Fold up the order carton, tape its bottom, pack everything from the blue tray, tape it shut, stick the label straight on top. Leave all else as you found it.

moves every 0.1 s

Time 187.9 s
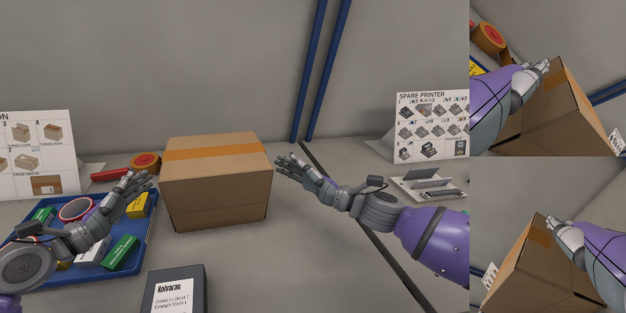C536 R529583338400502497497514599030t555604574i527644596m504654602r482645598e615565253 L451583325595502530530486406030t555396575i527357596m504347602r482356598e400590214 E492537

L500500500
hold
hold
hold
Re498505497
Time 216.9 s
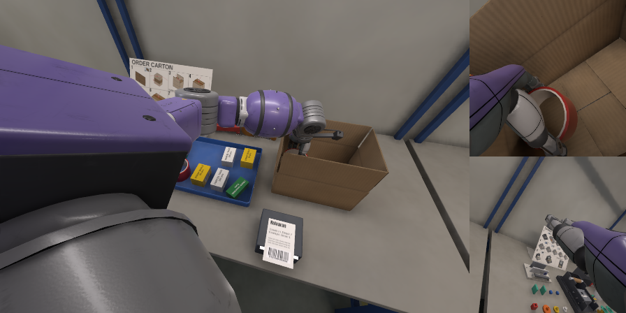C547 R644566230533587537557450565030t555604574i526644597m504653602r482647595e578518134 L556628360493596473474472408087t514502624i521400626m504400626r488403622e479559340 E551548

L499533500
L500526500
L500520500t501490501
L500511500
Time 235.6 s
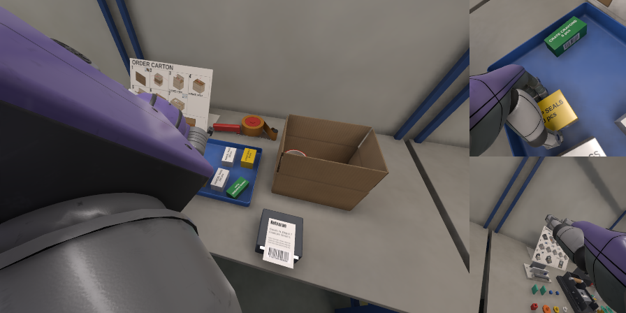C547 R645566230533587537557450565030t555604574i526644597m504653602r482647595e578518134 L468641357536593502588467465049t515486624i521422625m504422625r487424622e423535333 E551548

L500473500t500488499i500509499m500506499
L502466500500502500500t500488498i500509499m500506499
Re500500500 L507462500500506500500e488482490
L514461499499512500500
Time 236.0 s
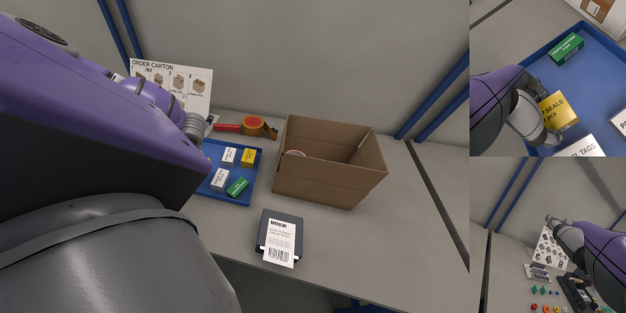C547 R645566230533587537557450565030t555604574i526644597m504653602r482647595e578518134 L469627357536593501586467462047t515485624i521423625m504424625r487425622e419527330 E551548

L522458500499518499500
L527458501500522500500
L531459503500525500500
L533463505500526500500
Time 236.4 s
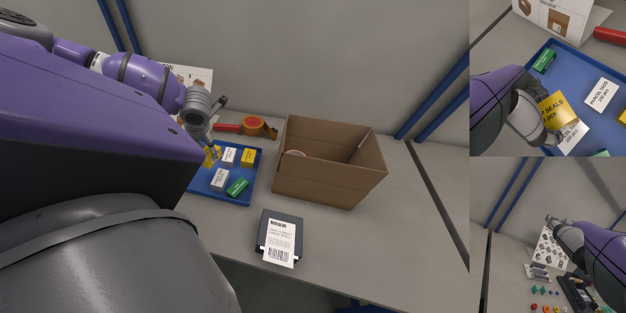C547 R644566230533587537557450565030t555604574i526644597m504653602r482647595e578518134 L480609357534593489571467438047t515486624i521423625m504424625r487425622e417523327 E551548

L533468505500526500500
L533471502500526499500
L532474499500525499500
L531475495500525500500
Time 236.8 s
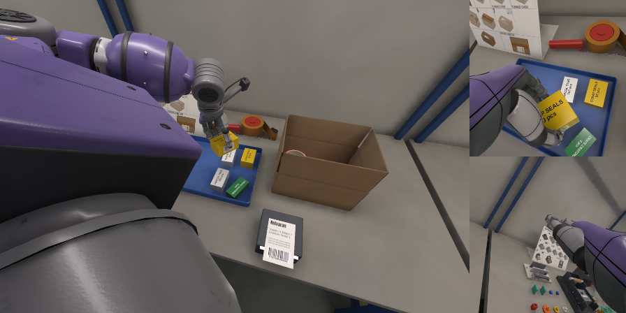C547 R644566230533587537557450565030t555604574i526644597m504653602r482647595e578518134 L493597357528593477542467416047t515486624i521423625m504424625r487425622e419525329 E551548

L532476493499526500500
L531477492499526500500
L530477493500526500500
L531479495500526499500
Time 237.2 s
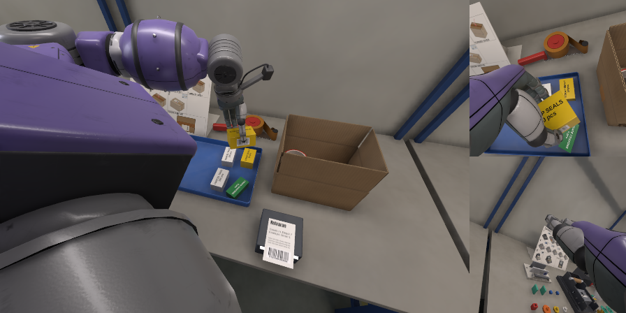C547 R644566230533587537557450565030t555604574i526644597m504653602r482647595e578518134 L506587353516593468508466406046t515485624i521424625m504424625r487426622e425529334 E551548

L532481496500526499500
L532484497500525500500
L532486497500526500500e527510513
L532487497500526500500
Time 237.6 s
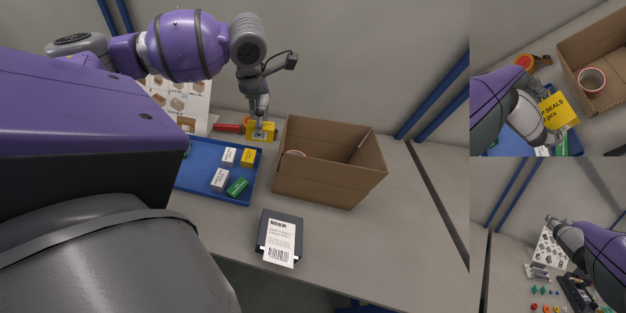C547 R644566230533587537557450565030t555604574i526644597m504653602r482647595e578518134 L520580352503593464471466411046t515485624i521424625m504424625r487426622e436535340 E551548

L532487497500525500500t499488498i501507499
L532488497500525500500
L533487497500526499500
L533490497500526499500
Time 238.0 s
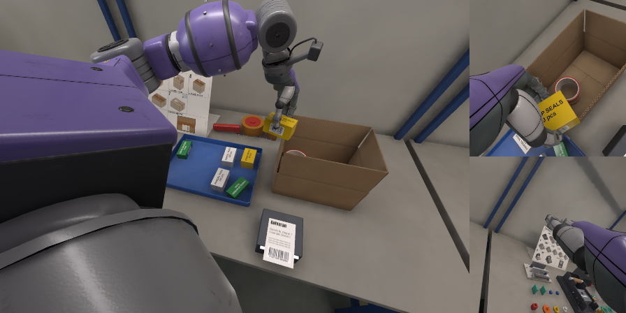C547 R645566230533587537557450565030t555604574i526644597m504653602r482647595e578518134 L533574351489593465440466428047t515485624i522424625m504424625r487426622e450538344 E551548

L532493496500526500500
L532497496500526500500
L531499496500525500500
L531500496500525499500
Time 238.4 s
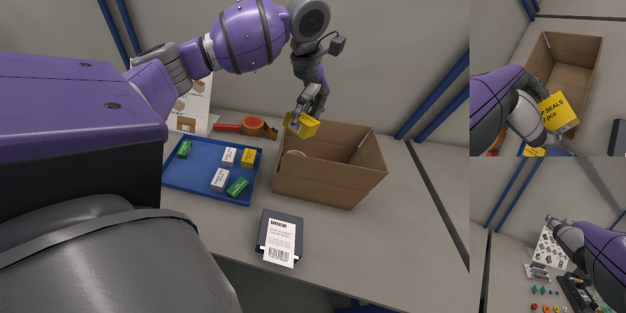C547 R645566230533587537557450565030t555604574i526644597m504653602r482647595e578518134 L547573349477593471417465456047t515485624i522424625m504424625r487426622e466541346 E551548

L532500496500526499500e536499500
L532502495500526500500
L532504495501526500500
L532509495501526499500
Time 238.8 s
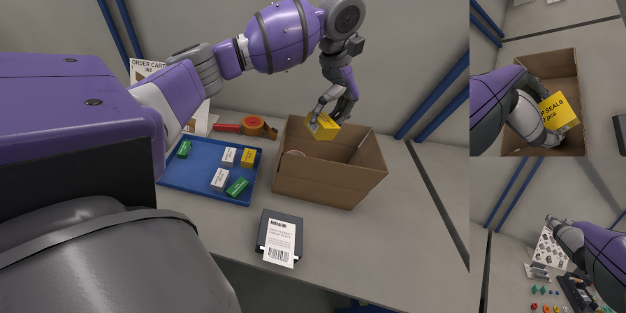C547 R644566230533587537557450565030t555604574i526644597m504653602r482647595e578518134 L560573347468593482407466491047t515485624i522424625m504424625r487425622e483541345 E551548

L530515496500525499500
L530518496500525500500
L529518496500524500500
L518511497501515500500
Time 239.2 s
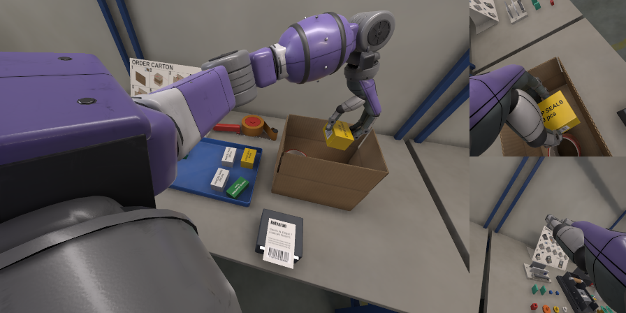C547 R644566230533587537557450565030t555604574i526644597m504653602r482647595e578518134 L573581346463593494410466526047t515485624i522424625m504424625r487425622e500542339 E551548

hold
L499500500501501499500t501487499
hold
L500500500
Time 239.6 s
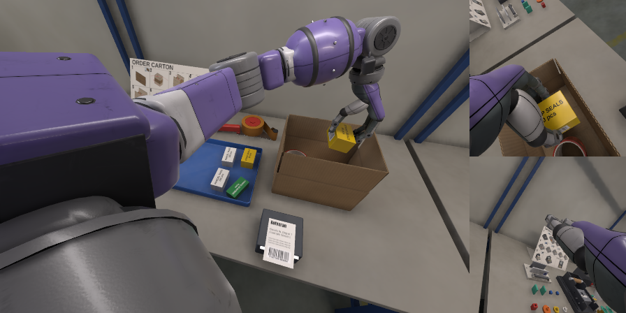C547 R645566230533587537557450565030t555604574i526644597m504653602r482647595e578518134 L574582346463593497411466530046t515485624i522424625m504424625r487425622e502542339 E551548

L501501500
L501513500
L501527500
L501536501
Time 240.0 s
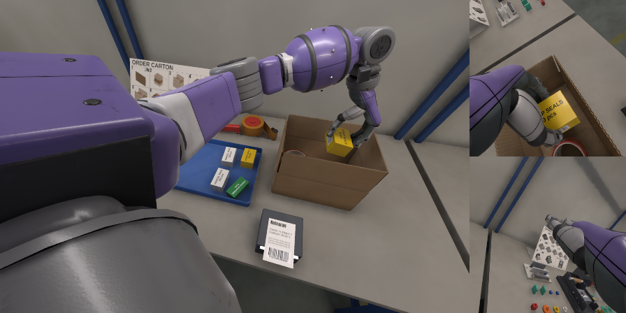C547 R644566230533587537557450565030t555604574i526644597m504653602r482647595e578518134 L574588346463593497411466530046t515485624i522424625m504424625r487425622e502545338 E551548

L501540501
L501543500
L501546499e502517494
L500548499e503517493
